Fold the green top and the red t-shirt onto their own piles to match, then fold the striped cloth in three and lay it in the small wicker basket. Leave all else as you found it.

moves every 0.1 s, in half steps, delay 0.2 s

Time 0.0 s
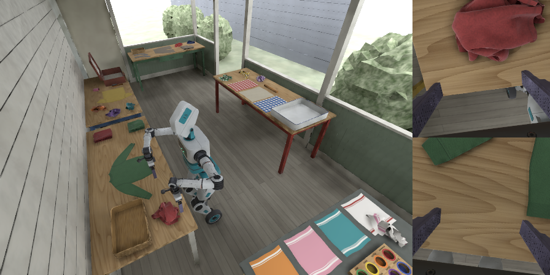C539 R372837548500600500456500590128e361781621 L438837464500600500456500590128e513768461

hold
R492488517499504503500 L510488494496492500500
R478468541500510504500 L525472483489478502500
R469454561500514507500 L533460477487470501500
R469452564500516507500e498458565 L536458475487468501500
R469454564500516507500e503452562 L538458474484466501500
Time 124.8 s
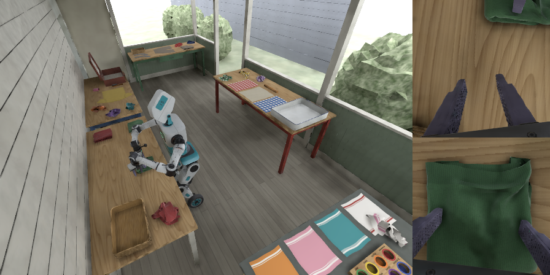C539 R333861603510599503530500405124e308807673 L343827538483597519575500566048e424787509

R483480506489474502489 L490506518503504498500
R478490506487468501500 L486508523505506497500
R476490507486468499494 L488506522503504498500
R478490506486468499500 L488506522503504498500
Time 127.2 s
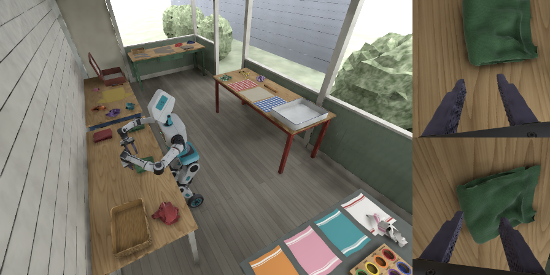C539 R309842613529591470595475519058e305803703 L328836564499593537586482548051e399790517

R485490509488470500500 L486506520504504500500
R491494505493480500500 L491504512503504501500
hold
hold
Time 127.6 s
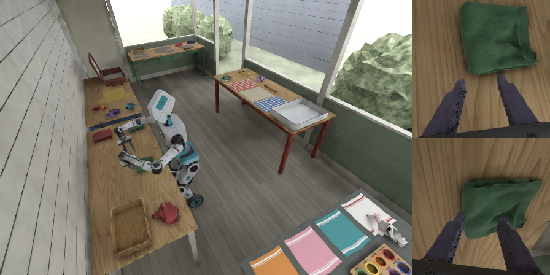C539 R305839615536588469588478542052e305803703 L325837568502592539588479544051e394791520

R498516485505502490500 L491520515506500487503
R496532470511500477503 L478538530513500476504
R495542465515500472500 L470548535514500470500
R496540467515500472504 L472546534513498471505
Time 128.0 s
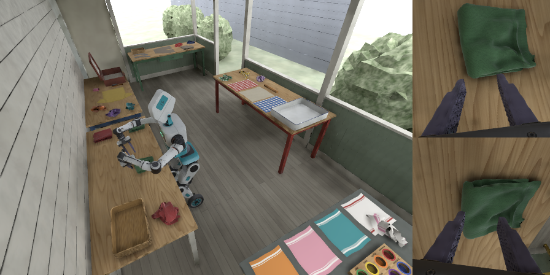C539 R305841613541586471586473542052e305804700 L324840571508590543586472542051e391792522

R498536466514500473500 L473544536514498473500
R496538467513500476500 L475544532513500476500
R500546481509502485500 L488552522507500484500
R508556498 L502556511
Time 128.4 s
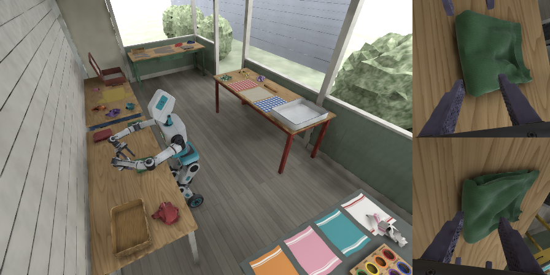C539 R304850605560578481577450539056e306805682 L317849578527581552577450538056e376798536

R510560505 L509558504
R508556505 L508556502e509520492
R505534504 L506536501
R501512502
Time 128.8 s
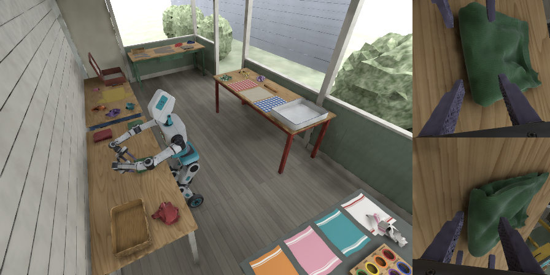C539 R305861604563575483575445537056e308809675 L318862581531579554575445537056e372804542

hold
hold
hold
hold
hold
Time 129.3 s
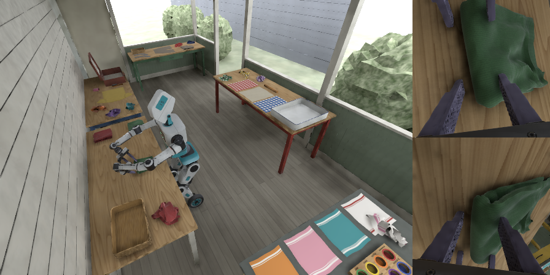C539 R306864605563576482575445537056e309812676 L318865581530579553575446537056e373805541

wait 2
R506504506 L507504503
R512508509 L514508508
R517508508 L517510508
R517508508 L516508507
L513508506
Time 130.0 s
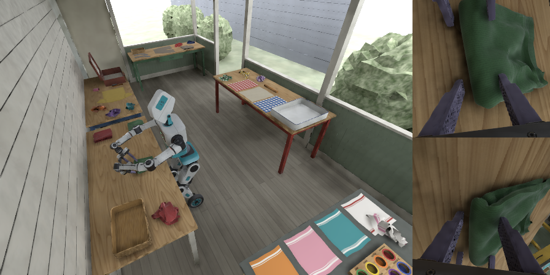C539 R307865606563576483576446536056e309813678 L320865582530579553575446537056e374806540

hold
hold
hold
hold
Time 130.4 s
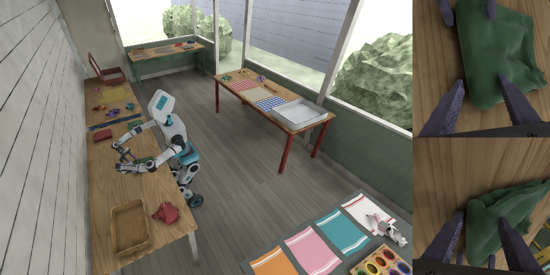C539 R308865606562576482576447537057e308814681 L321866582529580553576447538056e376806538

R509508504502498496495 L508508505502502496495
R509510504502498496490 L509510504502502496490
R510512505 L510512505
R510512505502500496484 L510512505501500494485
R508510502 L506508506
R506508501501500497493 L505508504501500497492
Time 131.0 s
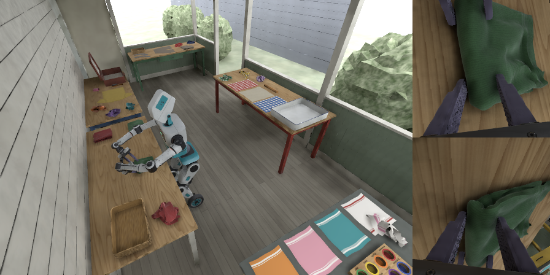C539 R309866607562576482576446537041e308814682 L322867583530579553576447537041e376807537

L508510505
R506506501502498499495 L504506502502500499496
R506508501 L507508503
R506506501500500500494 L504506502500500500494
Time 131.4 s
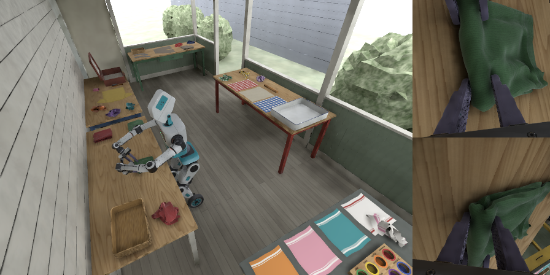C539 R310867607563576482576446537029e309815682 L323867583530579553575446538030e377808537

R506508501 L504508502
R506506501502500499494 L503506501499500498494
R506508501 L504508502
R506508501500500500492 L504506502500500500493
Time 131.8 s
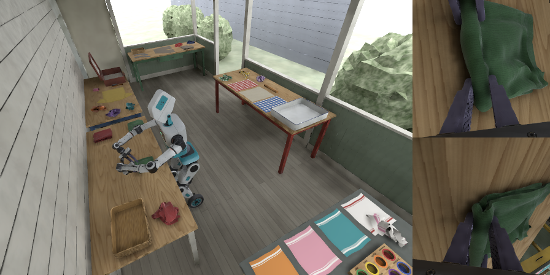C539 R310867607563576482576446537025e309815683 L323868583530579554575446538024e377808537

L504508502
R502508503500500500491 L503508501500500500492
R504510502502500499491 L503510501
hold
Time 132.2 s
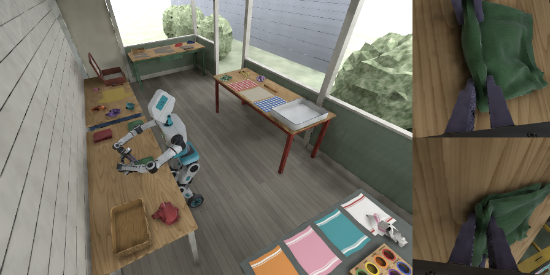C539 R311868608563576482576446537018e309816683 L324868584530579554575446538017e377808537

R501512502 L503510501
R501512502501500502492 L503510501500500500493
hold
hold
